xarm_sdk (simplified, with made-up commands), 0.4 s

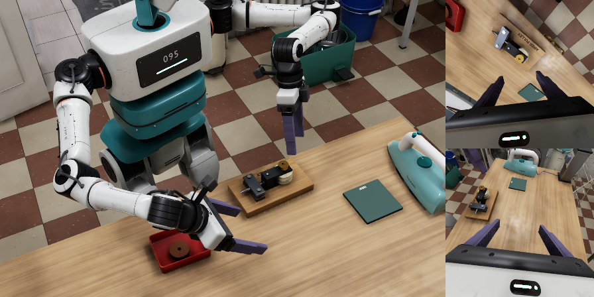R 625 -131 1060, 12 69 -71, 98 -17 0, 110. L 469 168 1037, 29 -10 -95, -53 81 -24, 90. Base. Camera 1206 -596 2078, -57 41 -71, 61 79 -4
right.set_servo_cartesian([625.0, -130.5, 1059.9, -179.9, -44.9, 79.9])
right.set_gripper_position(729)
left.set_servo_cartesian([468.7, 168.4, 1037.3, -165.7, 10.4, -143.9])
left.set_gripper_position(599)
base.move(0.0, 0.0, 0.0)

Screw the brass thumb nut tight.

right.set_servo_cartesian([625.2, -130.7, 1059.8, -179.9, -44.7, 79.9])
left.set_servo_cartesian([479.2, 190.0, 1062.6, -152.9, 16.5, -133.4])
left.set_gripper_position(731)
base.move(-0.1, 0.0, 0.0)
